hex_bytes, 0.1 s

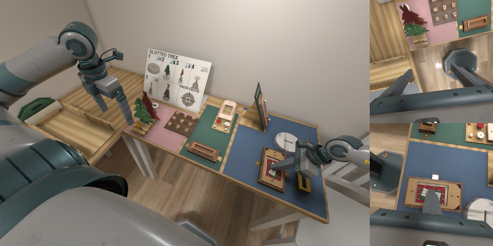R 400 637 282, -33 93 17, 45 0 89, 0. L -257 406 390, 0 100 0, 86 0 -51, 128. Base. Camera 668, 0 76 65, 100 0 0

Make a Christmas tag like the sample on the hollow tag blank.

8107FF80B7F77277FDFFB8027FB802800800800000800800800
